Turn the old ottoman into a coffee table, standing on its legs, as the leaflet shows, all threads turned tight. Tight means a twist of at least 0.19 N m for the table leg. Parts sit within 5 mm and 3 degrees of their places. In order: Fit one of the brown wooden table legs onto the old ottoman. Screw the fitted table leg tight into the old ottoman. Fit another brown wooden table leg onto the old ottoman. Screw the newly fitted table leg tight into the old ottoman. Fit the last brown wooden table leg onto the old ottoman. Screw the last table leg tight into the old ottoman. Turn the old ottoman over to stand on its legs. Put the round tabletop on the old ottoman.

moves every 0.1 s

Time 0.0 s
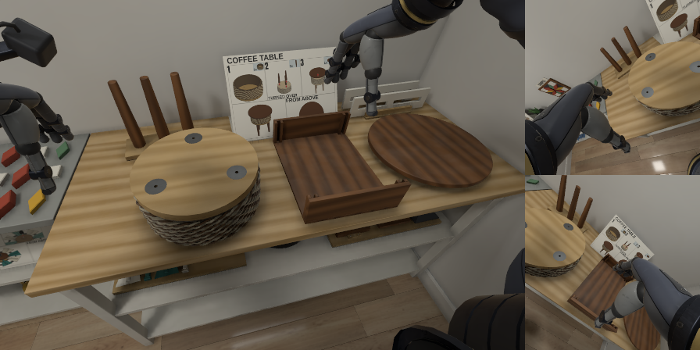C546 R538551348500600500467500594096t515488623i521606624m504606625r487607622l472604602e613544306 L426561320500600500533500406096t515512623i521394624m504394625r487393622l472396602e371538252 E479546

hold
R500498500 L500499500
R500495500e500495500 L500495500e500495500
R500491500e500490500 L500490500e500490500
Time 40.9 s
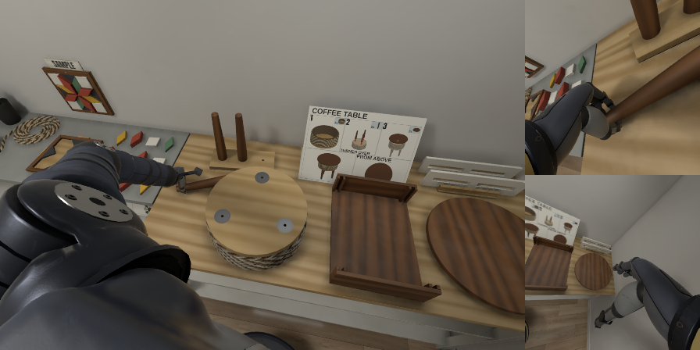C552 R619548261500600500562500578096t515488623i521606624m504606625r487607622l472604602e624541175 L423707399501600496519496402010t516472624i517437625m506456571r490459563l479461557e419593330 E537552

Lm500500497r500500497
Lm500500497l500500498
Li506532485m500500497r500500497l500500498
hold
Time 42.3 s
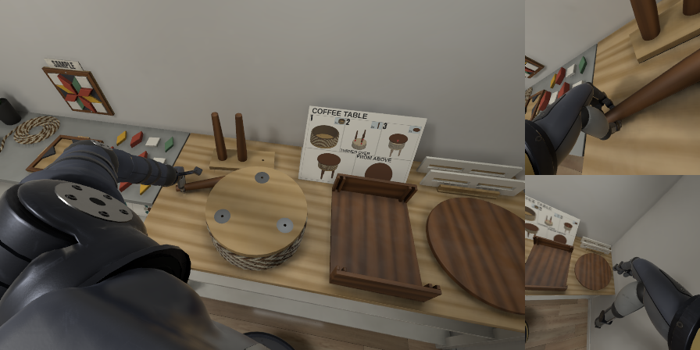C552 R619549261500600500562500578096t515488623i521606624m504606625r487607622l472604602e623541175 L422705399500600496519496402010t515472624i516437625m507455563r490458556l478458551e418592330 E537552

L495481499
L494475499
L494469500501500500500
L497466500
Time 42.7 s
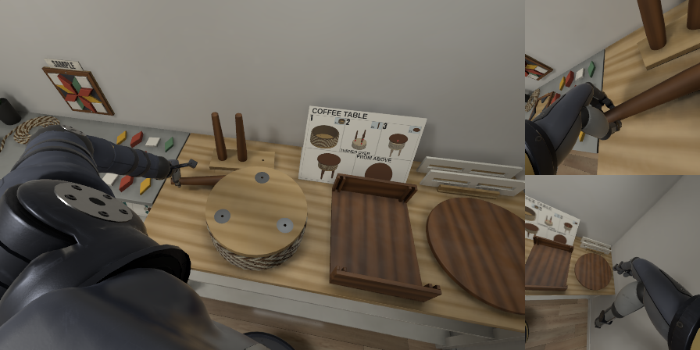C552 R619548261500600500562500578096t515488623i521606624m504606625r487607622l472604602e624541175 L420694399500600497519497402010t515471624i516437625m507455563r490458556l478458551e410583330 E537552

L501466500
L504466501
L507467502500500500500
L510467502501500500500
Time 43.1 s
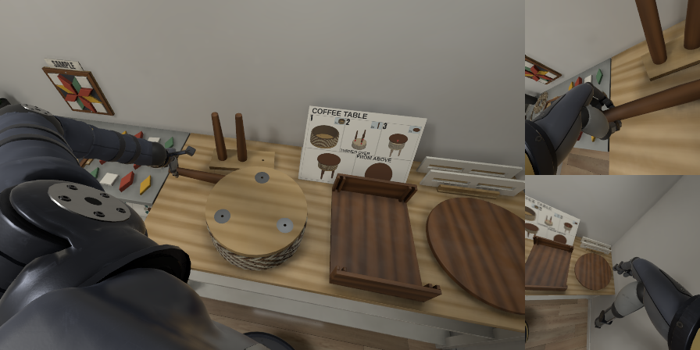C552 R619549261500600500562500578096t515488623i521606624m504606625r487607622l472604602e623541175 L422680399500600497519497402009t515471624i516437625m507455563r490458556l478458551e403571330 E537552

L513468503
L516469504t506467486i506530485r500499500
L519471504i505526487
L521473504
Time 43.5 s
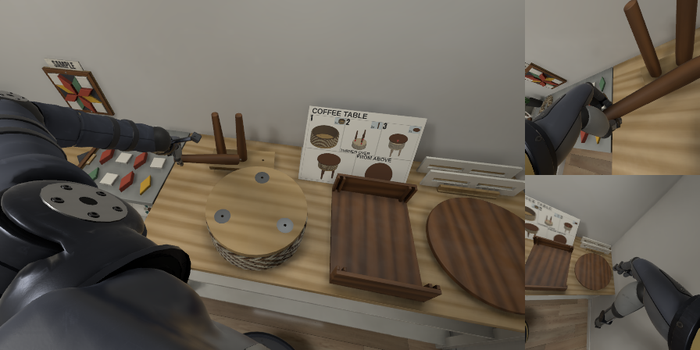C552 R619548261500600500562500578096t515488623i521606624m504606625r487607622l472604602e624541175 L430667401499600498519498402001t518466623i516444623m507455561r490457556l478458551e400564329 E537552

L523475505501500499500t501471487
L525477506
L526479506
L528481506501500500500
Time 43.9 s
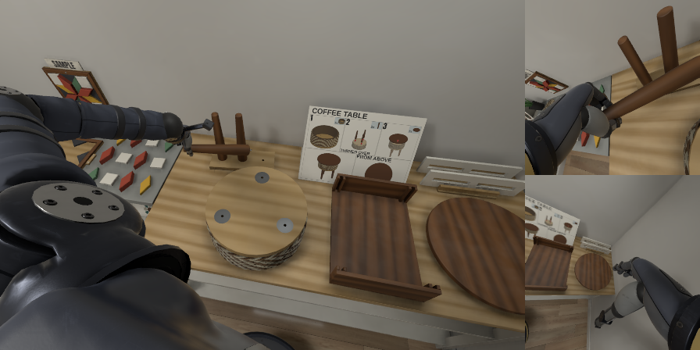C552 R619548261500600500562500578096t515488623i521606624m504606625r487607622l472604602e624541175 L439658403500600499520499402001t518466623i516444624m507454561r490457556l478458551e401563329 E537552

L530484506
L532486507e511504510
L532489507501500499500
L532490507
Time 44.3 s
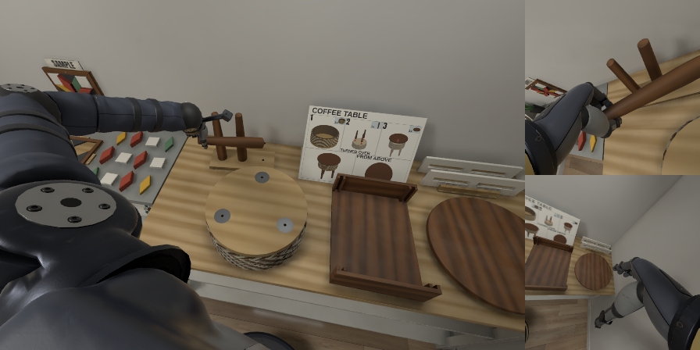C552 R619548261500600500562500578096t515488623i521606624m504606625r487607622l472604602e623541175 L454652406499600500519500402001t518466623i516444624m507454561r490457556l478458551e405565333 E537552

L527487506
L522481505
L513477503t500471487i505526487
L506478500501500499500
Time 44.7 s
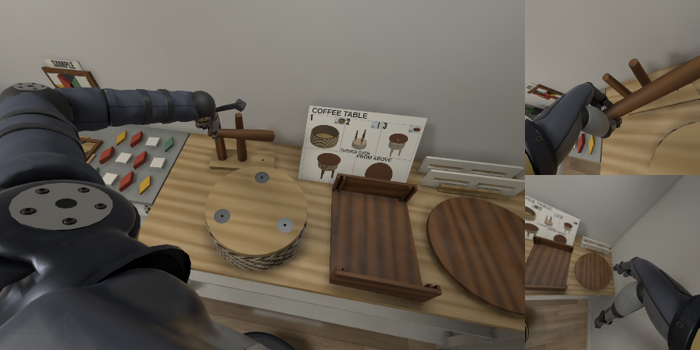C552 R619548261500600500562500578096t515488623i521606624m504606625r487607622l472604602e623541175 L462644407499600500520500402002t518466623i516444624m507454561r490457556l478458551e408566335 E537552

L501482499
L499486500
L499492500
hold
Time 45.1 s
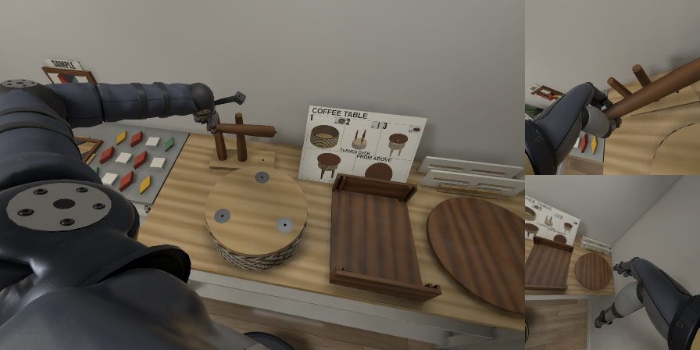C552 R619548261500600500562500578096t515488623i521606624m504606625r487607622l472604602e624541175 L462639407500600501520501402002t517466623i517444624m507454561r490457556l478458551e407564335 E537552

hold
hold
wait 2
Le500508498
Le498511496
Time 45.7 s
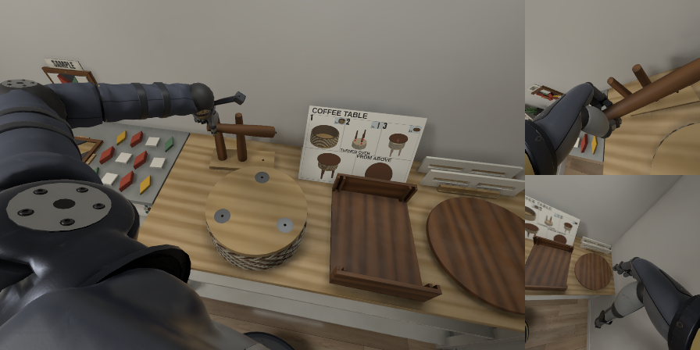C552 R619548261500600500562500578096t515488623i521606624m504606625r487607622l472604602e624541175 L462639407500600501520501402002t517466623i517444624m507454561r490457556l478458551e407564335 E537552

Le498516495
L500500500e498513495
Le499511496
L500499500e499513495
